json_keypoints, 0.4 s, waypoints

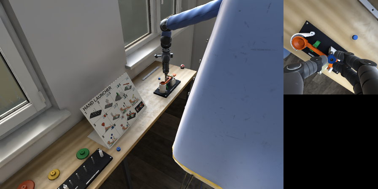R 662 -668 896, 0 0 -100, 56 -83 0, 12, tips 0 -19 177, 15 17 177, -15 15 177. Base. Camera 8 454 1701, 50 -61 -62, -81 -58 -8
{"arm": {"points": [662.8, -667.9, 1016.4, 653.4, -654.5, 896.4, 671.5, -681.3, 896.3], "thumb": [0.0, -18.9, 176.6], "index": [15.2, 16.9, 177.4], "middle": [-15.2, 15.0, 177.3]}, "base": [0.0, 0.0, 0.000]}

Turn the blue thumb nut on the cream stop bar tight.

{"arm": {"points": [663.4, -669.6, 1017.7, 642.8, -663.6, 897.8, 683.0, -675.3, 897.6], "thumb": [0.0, -23.9, 176.1], "index": [15.2, 22.7, 177.5], "middle": [-15.2, 21.1, 177.3]}, "base": [0.0, 0.1, 0.000]}
